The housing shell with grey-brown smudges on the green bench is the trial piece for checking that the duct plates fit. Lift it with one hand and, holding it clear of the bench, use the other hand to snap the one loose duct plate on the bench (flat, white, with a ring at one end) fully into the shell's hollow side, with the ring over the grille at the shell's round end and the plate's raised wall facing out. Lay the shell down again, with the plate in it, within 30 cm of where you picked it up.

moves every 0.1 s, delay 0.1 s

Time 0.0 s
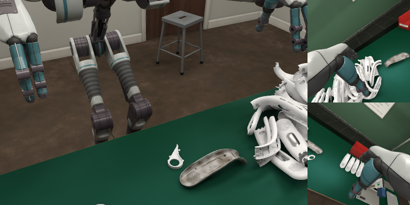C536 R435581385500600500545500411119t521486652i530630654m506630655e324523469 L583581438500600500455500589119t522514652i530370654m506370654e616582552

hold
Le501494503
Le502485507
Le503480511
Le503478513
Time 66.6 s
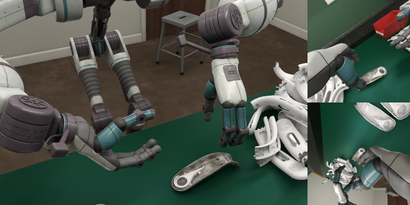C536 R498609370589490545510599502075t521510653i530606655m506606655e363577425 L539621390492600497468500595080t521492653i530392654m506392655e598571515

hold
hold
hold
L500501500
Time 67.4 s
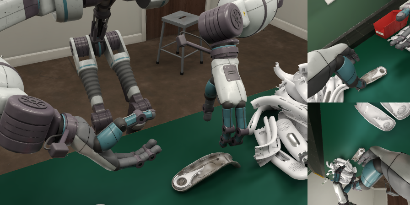C536 R498608370589490545510599502075t521510653i530606655m506606655e363577425 L539621390492600497468500595080t521492653i530392654m506392655e598571515

R493499499491494502500t500510500i500491500m500491500 L500502500500499500500t501495500i500503500m500501500
R490499499489492503500t500510500i500490500m500494500 L500502500t500499500m500501500
R488499499487490503500t500503500i500495500m500495500e502497499 L500502500i500501500
R488499499485489503500t500502500i500496500m500495500 L500503500t500497500i500503500m500502500
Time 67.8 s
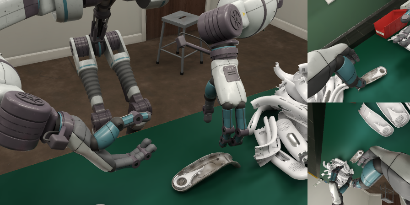C536 R495609370585498553508599491058t521520653i530597655m506598655e363576425 L539622390492600497467500594074t521489653i530395654m506393655e598571515

R487499499485489503500t500502500i500496500m500498500 L499503500500499500500t500499500i500501500
R487498500485489503500t501516498i500488498m500495499 L499503500t500499500i500502500
R487499500485490503500t500501500i500500499m500499500 L499504501499499500500i500499500m500502500e500498500
R488499500485490503500i500504500 L500505501
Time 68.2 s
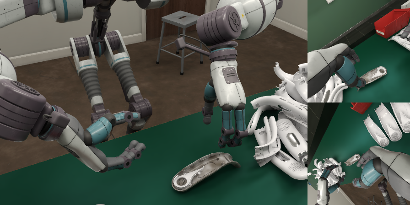C536 R489609370575515565507595470046t521525653i530590654m506594654e363573425 L539623390492600497466500594071t521488653i530397654m506395655e598572514

R487499500486489504500i500506501 L500504500500499500500m500501500
R487498500486489504500 L500505500500499500500
R488498500485489503500 L499506500500499500500
R488499501485489503500 L499507500500499500500
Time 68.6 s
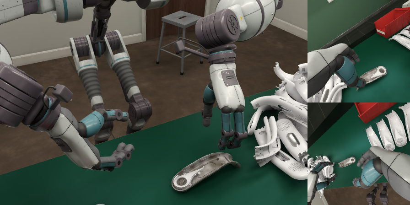C536 R483609370563533570509587452050t521523653i530593655m506593655e362569426 L538625390492600496465501594071t521488653i530396654m506396655e598572514

R488499501485489503500 L499507500499498500500
R488499501485489503500 L499507500
R488499502485489504500 L499507501500499500500
R488499502485489504500 L499508500500499500500
